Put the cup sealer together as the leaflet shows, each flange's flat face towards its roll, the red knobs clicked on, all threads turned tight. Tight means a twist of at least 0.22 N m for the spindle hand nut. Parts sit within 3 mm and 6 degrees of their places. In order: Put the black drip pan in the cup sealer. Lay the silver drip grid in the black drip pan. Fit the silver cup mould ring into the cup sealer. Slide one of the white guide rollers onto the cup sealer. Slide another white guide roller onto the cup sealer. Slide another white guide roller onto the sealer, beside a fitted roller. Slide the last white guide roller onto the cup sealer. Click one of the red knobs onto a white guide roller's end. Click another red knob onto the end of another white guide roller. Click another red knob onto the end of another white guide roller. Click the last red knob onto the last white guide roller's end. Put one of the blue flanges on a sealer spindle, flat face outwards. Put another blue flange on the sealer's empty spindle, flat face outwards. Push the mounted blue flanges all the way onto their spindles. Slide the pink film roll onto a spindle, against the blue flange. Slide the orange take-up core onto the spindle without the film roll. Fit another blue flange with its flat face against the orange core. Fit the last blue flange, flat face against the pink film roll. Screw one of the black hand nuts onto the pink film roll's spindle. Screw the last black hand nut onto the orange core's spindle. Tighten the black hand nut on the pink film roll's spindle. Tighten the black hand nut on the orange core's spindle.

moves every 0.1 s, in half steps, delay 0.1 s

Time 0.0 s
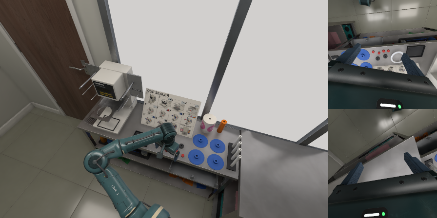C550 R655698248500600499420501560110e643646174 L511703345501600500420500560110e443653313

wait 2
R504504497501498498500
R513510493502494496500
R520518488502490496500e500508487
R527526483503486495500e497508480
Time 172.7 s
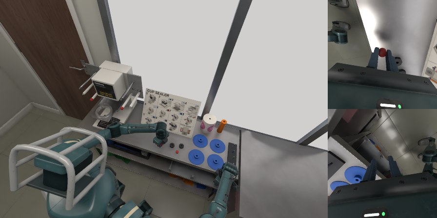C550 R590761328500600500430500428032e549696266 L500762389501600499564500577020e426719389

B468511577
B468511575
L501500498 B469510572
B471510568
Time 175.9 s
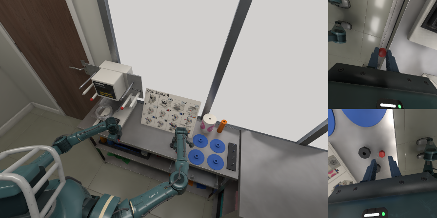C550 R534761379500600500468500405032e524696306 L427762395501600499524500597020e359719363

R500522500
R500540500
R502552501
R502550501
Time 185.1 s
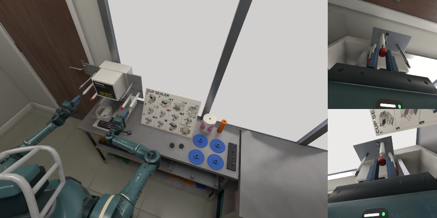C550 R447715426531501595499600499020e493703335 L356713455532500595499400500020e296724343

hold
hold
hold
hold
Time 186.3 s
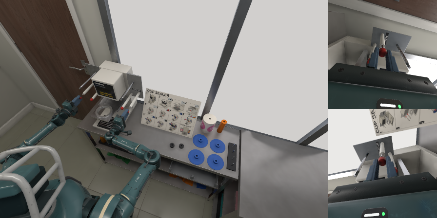C550 R447715426531501595499600499020e493703335 L356713455532500595499400500020e296724343

hold
hold
hold
R503500504 L503500504
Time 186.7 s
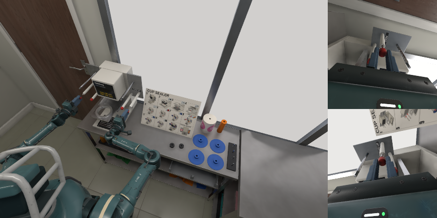C550 R447715426531501595499600499020e493703335 L356713455532500595499400500020e296724343

R502500508 L502500508
R506500514 L506500514
R506498519 L506500519
R509498521 L508500523
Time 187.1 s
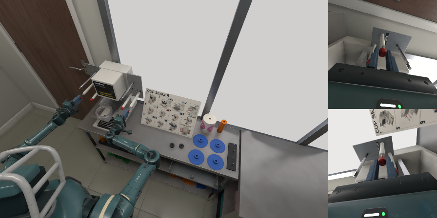C550 R447715427531501595499600499020e493703336 L357713457532500595499400500020e297724344

R509500521502498501500 L507500522
R506500519e495490504 L507498517
R506500514e495492504 L504500514
L502500508
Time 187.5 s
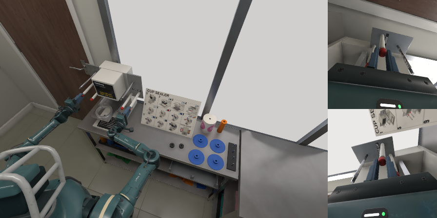C550 R449715432531500595498600500020e492702336 L358713462532500595499400500020e300724347

R501500503
hold
hold
hold
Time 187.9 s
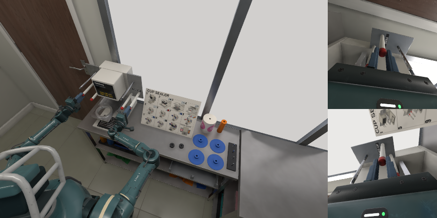C550 R449715433531500595498600500020e492702336 L358713463532500595499400500020e301724348

hold
hold
R502500505 L503500504
R503500511 L504500509
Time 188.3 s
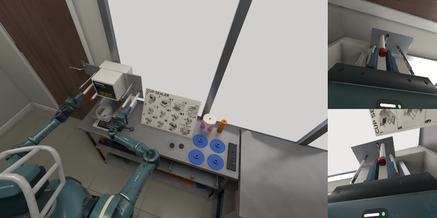C550 R449715433531500595498600500020e492702336 L358713463532500595499400500020e301724348

R505500516 L505500516
R508500523 L508500523
R509500525501500498500 L509500525
R508500527 L509500525
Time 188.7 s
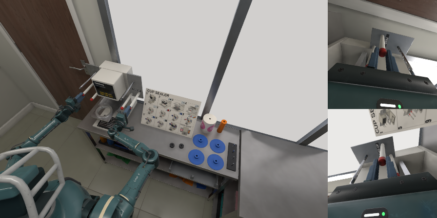C550 R450715433531501595498600500020e491702336 L358713463532500595500400500020e302723349

hold
hold
hold
hold
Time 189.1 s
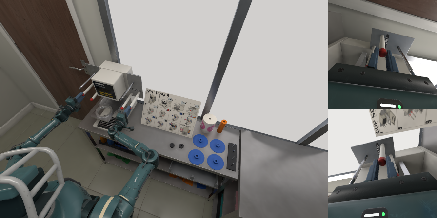C550 R450715433531500595499600500020e491702337 L359713463531500595500400500020e302723349

hold
hold
R506500519 L508500515
R503500511 L504500509
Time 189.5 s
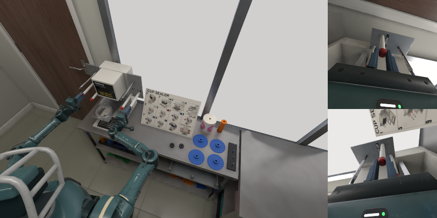C550 R450715433531500595499600500020e491702337 L359713464531500595500400500020e303723349

R501500503 L502500501
R499500497 L502500496
L500500496
hold
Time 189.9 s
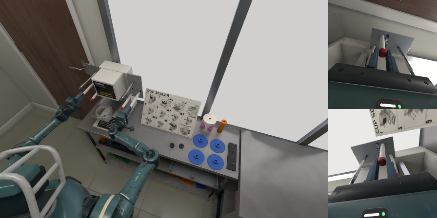C550 R450715433531500595499600500020e491702337 L359713464531500595499400500020e302723349

hold
hold
hold
L500500496
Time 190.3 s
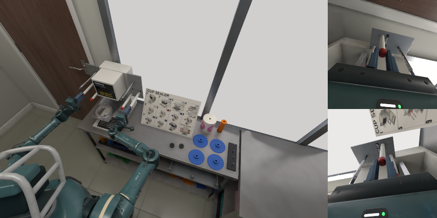C550 R450715433531500595499600500020e491702336 L359713464531500595499400500020e302723348

hold
hold
hold
hold
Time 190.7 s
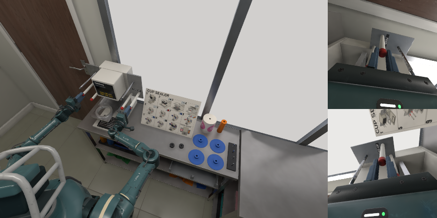C550 R450715433531500595499600500020e491702336 L359713464531500595499400500020e302723348

hold
hold
hold
hold
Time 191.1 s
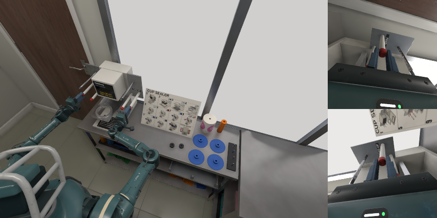C550 R450715433531500595499600500020e491702336 L359713464531500595499400500020e302723348

hold
hold
hold
hold
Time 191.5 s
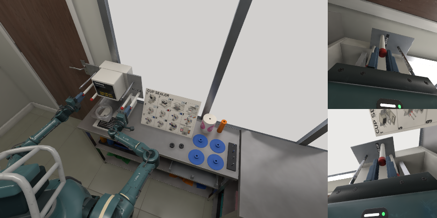C550 R450715433531500595499600500020e491702336 L359713464531500595499400500020e302723348

hold
hold
hold
hold
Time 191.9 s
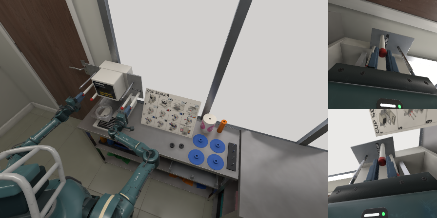C550 R450715433531500595499600500020e491702336 L359713464531500595499400500020e302723348

hold
hold
hold
hold
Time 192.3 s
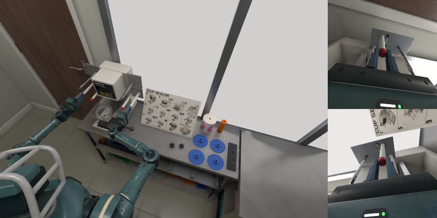C550 R450715433531500595499600500020e491702336 L359713464531500595499400500020e302723348

hold
hold
hold
hold
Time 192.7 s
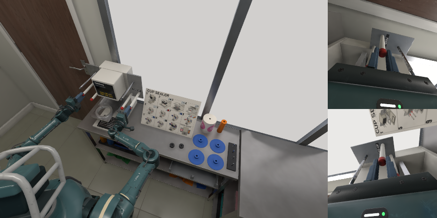C550 R450715433531500595499600500020e491702336 L359713464531500595499400500020e302723348

hold
hold
hold
hold
